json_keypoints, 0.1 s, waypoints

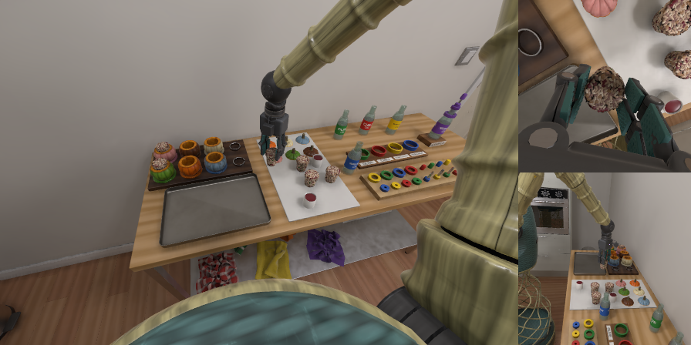R 659 -230 162, 0 0 -100, -74 -68 0, 47. Base. Head -16 45. Camera 128 -24 620, 67 -20 -71, -28 -96 0
{"arm": {"points": [659.1, -229.8, 281.7, 683.4, -206.8, 161.7, 633.8, -252.4, 161.8]}, "base": [0.0, 0.0, 0.000], "head": [-0.285, 0.791]}

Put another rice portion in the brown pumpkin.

{"arm": {"points": [751.5, -112.7, 286.1, 775.6, -88.9, 166.3, 726.8, -134.1, 165.9]}, "base": [0.2, 0.0, -0.001], "head": [-0.282, 0.791]}
